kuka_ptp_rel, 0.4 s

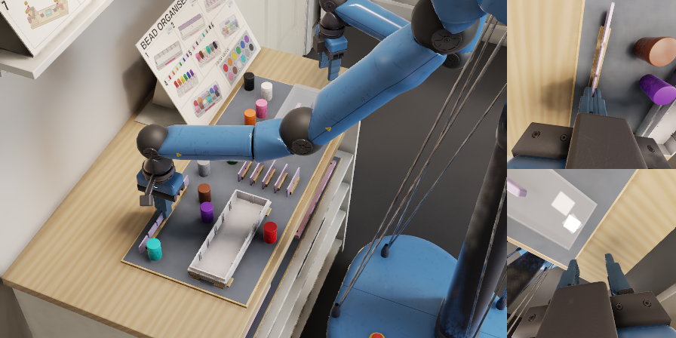R joints 0 -4 112 0 -108 -45, 404 -216 81, 0 0 -100, 70 -71 0, 46. L joints 16 33 52 0 -85 -106, 600 368 35, 0 0 -100, -100 0 0, 2. Torso joints 763. Base. Camera -40 1305 1344, 28 -63 -72, -92 -40 -1

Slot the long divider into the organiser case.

R: PTP_REL {A1 0.01, A2 -0.09, A3 0.13, A4 0.00, A5 -0.01, A6 -0.01}
L: PTP_REL {A1 0.41, A2 -3.43, A3 12.65, A4 0.01, A5 -9.18, A6 -0.41}
L: GRIP(0.1)
